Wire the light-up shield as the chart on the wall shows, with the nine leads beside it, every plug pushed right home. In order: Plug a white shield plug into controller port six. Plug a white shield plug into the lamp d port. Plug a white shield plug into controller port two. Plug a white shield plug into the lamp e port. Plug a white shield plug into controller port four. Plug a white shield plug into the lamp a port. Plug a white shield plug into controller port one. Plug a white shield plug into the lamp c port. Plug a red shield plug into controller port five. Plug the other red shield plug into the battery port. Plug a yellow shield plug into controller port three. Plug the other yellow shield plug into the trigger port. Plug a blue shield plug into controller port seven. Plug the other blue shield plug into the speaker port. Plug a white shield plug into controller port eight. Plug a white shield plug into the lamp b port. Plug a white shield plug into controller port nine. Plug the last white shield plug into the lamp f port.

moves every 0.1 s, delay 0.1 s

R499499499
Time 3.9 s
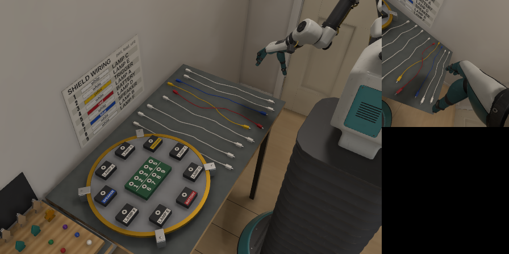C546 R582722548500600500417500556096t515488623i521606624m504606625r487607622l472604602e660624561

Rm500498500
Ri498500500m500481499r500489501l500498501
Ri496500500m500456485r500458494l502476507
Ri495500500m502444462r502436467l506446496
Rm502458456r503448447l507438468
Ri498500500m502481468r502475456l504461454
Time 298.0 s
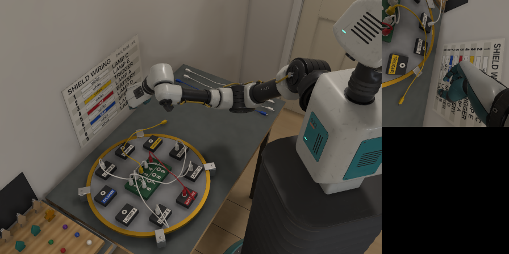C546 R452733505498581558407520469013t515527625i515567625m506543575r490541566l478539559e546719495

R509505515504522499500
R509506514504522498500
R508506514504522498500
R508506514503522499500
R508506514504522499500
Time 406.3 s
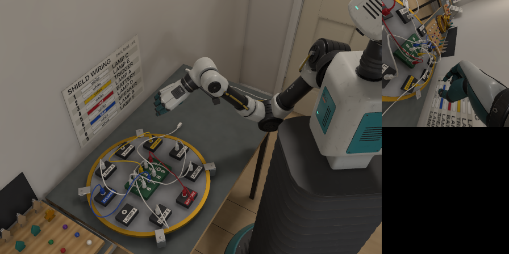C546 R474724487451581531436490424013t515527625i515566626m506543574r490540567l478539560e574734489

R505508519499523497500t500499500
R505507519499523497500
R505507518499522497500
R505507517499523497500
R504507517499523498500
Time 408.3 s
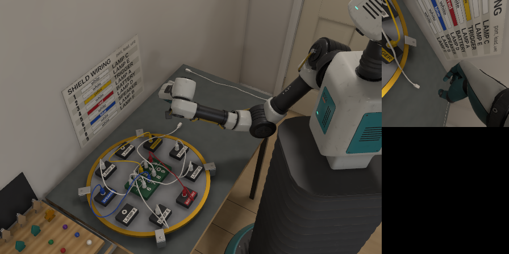C546 R484744519528587541417501555013t515527625i515566625m506543575r490540567l478539560e563730479

R505527507502513500500
R503534504502508500500
R502536501
R502532500
R502525499500500500500
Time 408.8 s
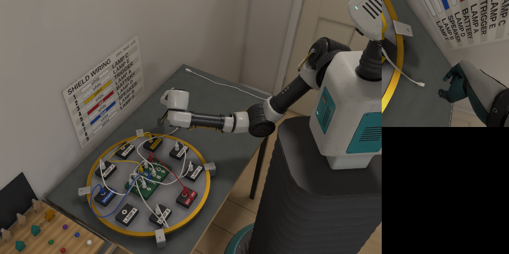C546 R485757522536586537428500570013t515527625i515566625m506543575r490540567l478539560e564730479

R502516499
R501509499
hold
hold
R501498499
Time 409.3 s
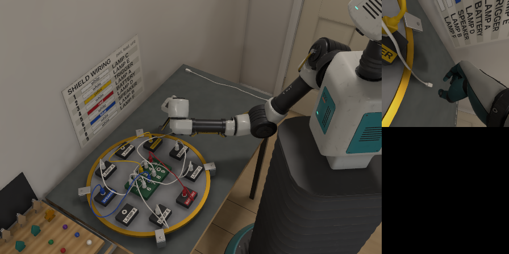C546 R486766522536586537428500570013t515527625i515566625m506543575r490540567l478539560e565731479

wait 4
R501501499501498500500
R502504499502496499500
R503510499503491498500
R503514499505487497500
R504518498506484496500
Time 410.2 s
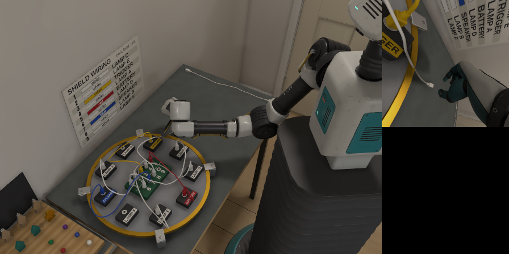C546 R486768522535584542424500564013t515527625i515566625m506543575r490540567l478539560e567732479

R504518498506485496500
R504514499505488497500
R503509499503492498500
hold
R501500499500498500500
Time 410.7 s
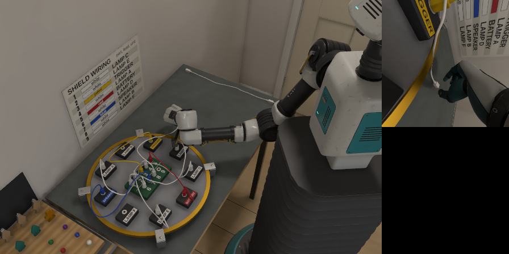C546 R487775522530579554413500548013t515527625i515566625m506543575r490540567l478539560e573735478

hold
hold
hold
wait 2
R500499500500502500500
R500500500499504501500
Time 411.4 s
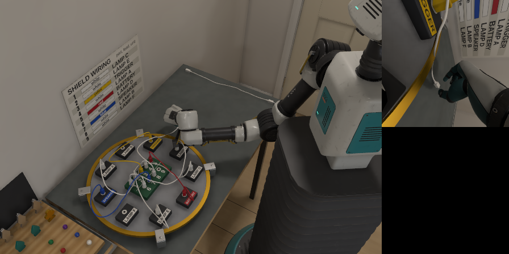C546 R487775522529579554412500548013t515527625i515566625m506543575r490540567l479539560e574735478

R500501501498508502500
R500503501497511502500
R500504502496513502500
R500505502496512502500
R501507501498508502500
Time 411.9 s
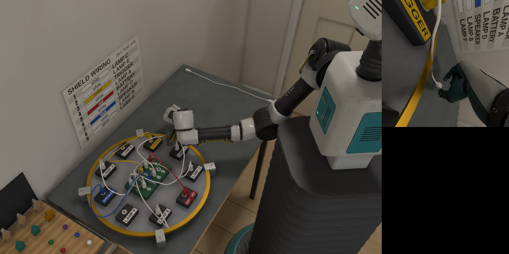C546 R487777523535582546420500560013t515527625i515566625m506543575r490540567l479539560e570733478

R501508500499504501500
R501506499
R501503499
hold
hold
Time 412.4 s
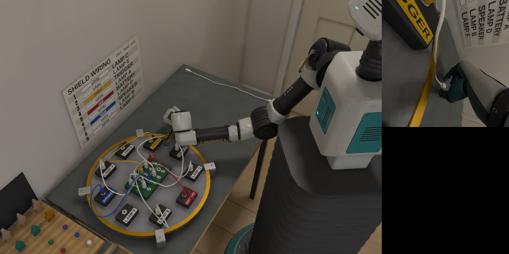C546 R487781523536583543424500565013t515527625i515566625m506543575r490540567l478539560e567732479

hold
Rt500506500i500496500
hold
Ri500495500
Rt501505500i501495500
Rt501505500i501495500
Rt501505500i501495500
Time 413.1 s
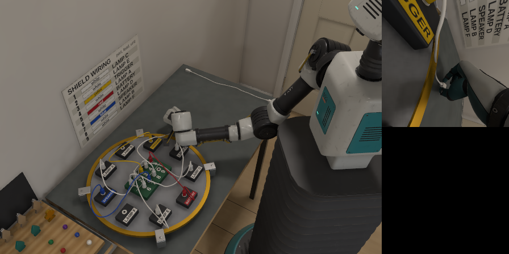C546 R487781523536583543424500564005t515532625i515562626m506543574r490540567l478539560e568732479

Rt500505500i500494500
Rt500505498i500494498r500500499
Rt501514494i502485494m500500497r500500497l500500498
Rt503523490i505477489l501500497
Rt502518493i504482492m500500497r500500497
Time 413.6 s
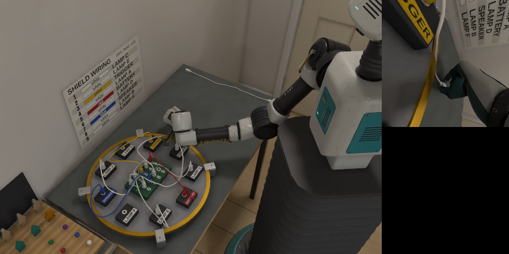C546 R487781523536583543423500564000t515536624i516559626m506543574r490540566l478539560e568732479

Rt501510497i502489496m500500497r500500497l501501497
Rm500500497r500500497
Rt501513495i501487495m500500497r500500497l500500498
R500499499t501511496i502489496m500500497r500500497l500500498
Rm500500497l500500498
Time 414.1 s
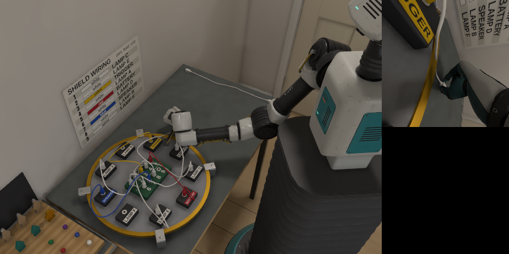C546 R487781523536583543423500564000t515537624i516558625m506544569r490540561l479540555e568732479

R500497499t501513496i502487496m500500497r500501497l500501498
R499494497t501516494i502484494m500500497l500501498
R498488495t501514496i502486495m500500497l500501498
R497480494t501510497i502489496r499501499
R498471493m500501498l500501499
